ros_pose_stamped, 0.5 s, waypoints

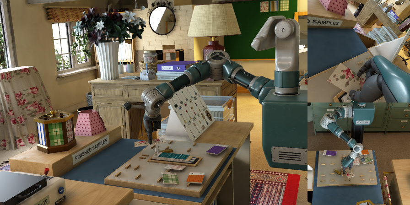R 615 -156 108, 0 0 -100, 49 -87 0, 25, tips 15 17 124, 15 70 125, 6 45 63, -10 42 56, -22 41 51. Camera -43 1227 597, 40 -89 -21, -91 -40 -6
pose: {position: {x: 0.6148, y: -0.1559, z: 0.1081}, orientation: {x: -0.968, y: -0.252, z: -0.002, w: 0.001}}
gripper: {position: 0.0254}
thumb: {thumb_x: 0.0153, thumb_y: 0.0169, thumb_z: 0.1243}
index: {index_x: 0.0145, index_y: 0.0697, index_z: 0.1252}
middle: {middle_x: 0.0064, middle_y: 0.0447, middle_z: 0.0630}
ring: {ring_x: -0.0100, ring_y: 0.0422, ring_z: 0.0561}
little: {little_x: -0.0218, little_y: 0.0415, little_z: 0.0508}

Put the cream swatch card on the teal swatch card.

pose: {position: {x: 0.5889, y: -0.1545, z: 0.1068}, orientation: {x: -0.980, y: 0.200, z: 0.000, w: 0.000}}
gripper: {position: 0.0098}
thumb: {thumb_x: 0.0162, thumb_y: 0.0327, thumb_z: 0.1214}
index: {index_x: 0.0169, index_y: 0.0530, index_z: 0.1207}
middle: {middle_x: 0.0064, middle_y: 0.0443, middle_z: 0.0631}
ring: {ring_x: -0.0105, ring_y: 0.0417, ring_z: 0.0568}
little: {little_x: -0.0215, little_y: 0.0415, little_z: 0.0507}
